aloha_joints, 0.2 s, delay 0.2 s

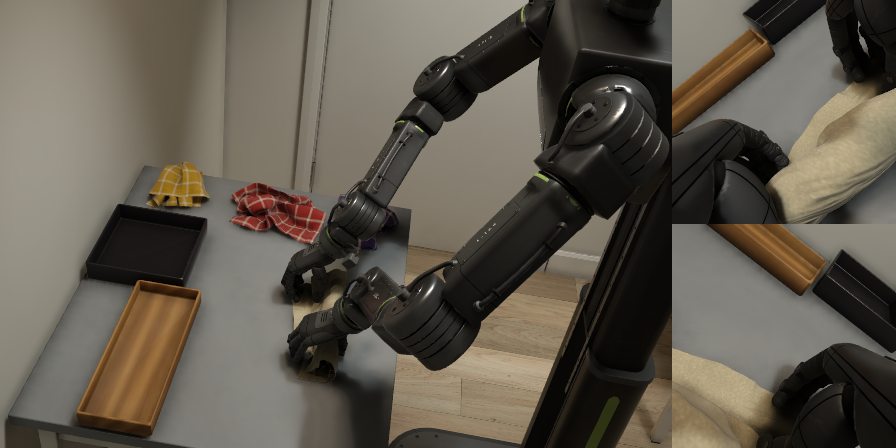R joints 37 20 -91 74 9 -49 89, 440 -29 15, -12 12 -98, 99 1 -12, 25, tips 13 21 104, 17 57 105, 3 60 105, -11 53 102, -24 55 92. L joints 41 31 -103 88 0 -51 106, 394 92 16, -9 -12 -99, -100 -1 9, 59, tips 12 -3 104, 18 -75 105, 3 -74 105, -11 -76 102, -23 -77 91. Torso joints 913. Base. Camera 336 1093 1111, 5 -78 -63, -98 -15 11
[0.709, 0.545, -1.805, 1.537, 0.008, -0.889, 1.845, 0.73, 0.012, -0.003, 0.104, 0.018, -0.075, 0.105, 0.003, -0.074, 0.105, -0.011, -0.076, 0.102, -0.023, -0.077, 0.091, 0.649, 0.341, -1.583, 1.296, 0.152, -0.853, 1.561, 0.31, 0.013, 0.021, 0.104, 0.017, 0.057, 0.105, 0.003, 0.060, 0.105, -0.011, 0.053, 0.102, -0.024, 0.055, 0.092, 0.913, 0.000, 0.000, 0.000]

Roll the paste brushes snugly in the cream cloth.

[0.712, 0.539, -1.802, 1.518, 0.016, -0.875, 1.840, 0.89, 0.013, 0.001, 0.104, 0.018, -0.079, 0.105, 0.003, -0.088, 0.105, -0.011, -0.080, 0.102, -0.023, -0.080, 0.090, 0.650, 0.340, -1.583, 1.293, 0.154, -0.851, 1.559, 0.31, 0.013, 0.021, 0.104, 0.018, 0.058, 0.105, 0.003, 0.060, 0.105, -0.011, 0.053, 0.102, -0.023, 0.056, 0.092, 0.913, 0.000, 0.000, 0.000]
